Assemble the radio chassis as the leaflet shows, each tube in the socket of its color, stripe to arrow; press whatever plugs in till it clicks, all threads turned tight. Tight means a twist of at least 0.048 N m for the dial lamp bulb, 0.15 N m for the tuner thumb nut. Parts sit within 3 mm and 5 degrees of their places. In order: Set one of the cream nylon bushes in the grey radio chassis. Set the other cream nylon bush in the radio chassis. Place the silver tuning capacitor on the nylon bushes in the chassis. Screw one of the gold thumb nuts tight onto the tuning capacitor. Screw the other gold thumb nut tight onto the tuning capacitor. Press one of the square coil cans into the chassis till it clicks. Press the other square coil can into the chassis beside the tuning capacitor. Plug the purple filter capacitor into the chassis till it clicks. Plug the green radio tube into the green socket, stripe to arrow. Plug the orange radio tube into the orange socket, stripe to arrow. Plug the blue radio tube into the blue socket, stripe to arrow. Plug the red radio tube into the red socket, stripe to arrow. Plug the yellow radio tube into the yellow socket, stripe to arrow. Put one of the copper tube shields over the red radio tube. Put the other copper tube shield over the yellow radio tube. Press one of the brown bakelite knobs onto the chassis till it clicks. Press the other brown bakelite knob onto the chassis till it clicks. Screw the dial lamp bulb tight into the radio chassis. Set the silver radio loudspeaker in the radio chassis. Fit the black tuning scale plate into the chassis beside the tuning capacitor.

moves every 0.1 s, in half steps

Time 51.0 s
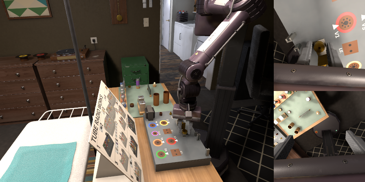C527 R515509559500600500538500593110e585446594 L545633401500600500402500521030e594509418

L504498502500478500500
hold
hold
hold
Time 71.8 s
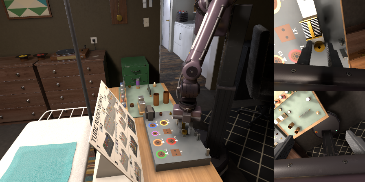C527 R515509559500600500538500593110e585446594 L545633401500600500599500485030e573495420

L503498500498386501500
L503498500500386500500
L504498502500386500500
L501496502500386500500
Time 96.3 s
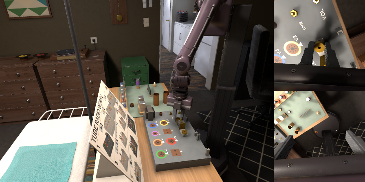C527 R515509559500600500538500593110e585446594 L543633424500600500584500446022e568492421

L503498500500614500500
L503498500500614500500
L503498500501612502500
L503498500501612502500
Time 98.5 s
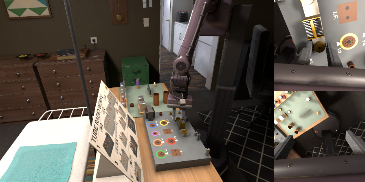C527 R515509559500600500538500593110e585446594 L543633424500600500402500520030e561490424

L502498503500492500500
L502498503500478500500
L504498502500450500500
L503498500500416500500e511506495
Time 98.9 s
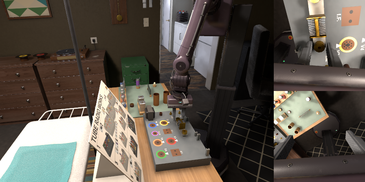C527 R515509559500600500538500593110e585446594 L543633424500600500400500500030e561490424

L503498500500398500500
L501498502498392501500
L504498502498390501500
L504498502500390500500
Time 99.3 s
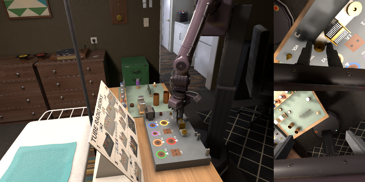C527 R515509559500600500538500593110e585446594 L543633424500600500431500427030e564491423

L501498502500390500500
L501498502500390500500
L503498500500390500500e511510495
L503498500498390501500
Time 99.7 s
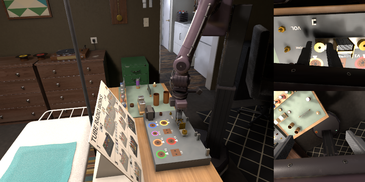C527 R515509559500600500538500593110e585446594 L543633424500600500508500400030e566491422

L503498500498390501500
L503498500500390500500
L503498500500390500500
L501498502500390500500
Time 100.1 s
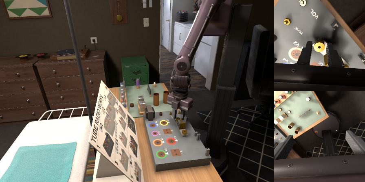C527 R515509559500600500538500593110e585446594 L543633424500600500580500440030e567492422

L504498502500390500500e514508495
L503498500500390500500
L503498500500390500500
L503498500499390498500
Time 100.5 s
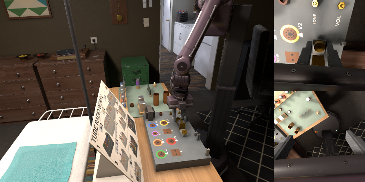C527 R515509559500600500538500593110e585446594 L543633424500600500598500519030e570493421

L501498502500390500500
L501498502500390500500
L503498500500390500500
L503498500500390500500e514510495
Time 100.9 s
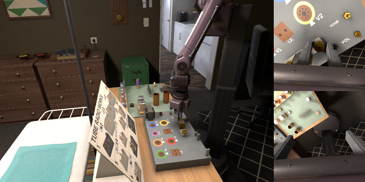C527 R515509559500600500538500593110e585446594 L543633424500600500551500586030e572494420

L503498500500390500500
L501498502500390500500
L504500502499390498500
L501498502500390500500
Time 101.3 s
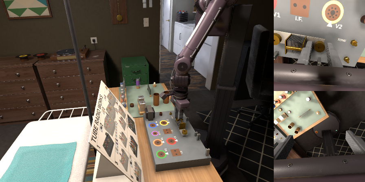C527 R515509559500600500538500593110e585446594 L543633424500600500480500598030e574495420

L503498500500390500500
L503498500500390500500e517512496
L504498502500416500488
L504498502500460500500
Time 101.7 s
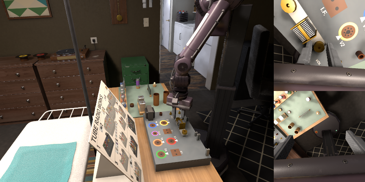C527 R515509559500600500538500593110e585446594 L543633424500600500412500548030e578497419

hold
L501498502
hold
hold
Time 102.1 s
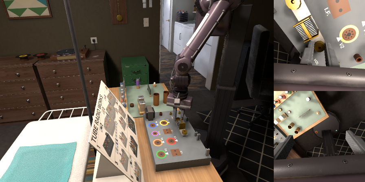C527 R515509559500600500538500593110e585446594 L543633424500600500410500544022e578497419

L503498500500526500500
L503498500500572500500
L503498500500602500500
L503498500500612500500
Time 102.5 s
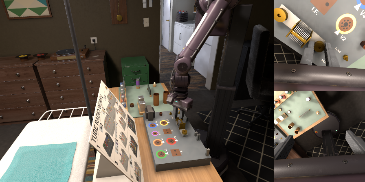C527 R515509559500600500538500593110e585446594 L543633424500600500439500579022e575496419

L503498500500612500500
L503498500501612502500
L503498500501614502500
L503498500500614500500e490498503
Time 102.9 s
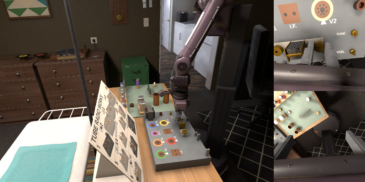C527 R515509559500600500538500593110e585446594 L543633424500600500521500598022e572494420

L503498500500612500500
L503498500500612500500
L503498500500612500500
L503498500501612502500
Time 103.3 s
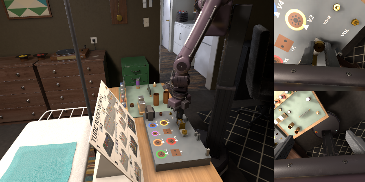C527 R515509559500600500538500593110e585446594 L543633424500600500588500548022e570493421

L503498500501614502500e496502501
L503498500500614500500
L503498500498612501500
L503498500498612501500
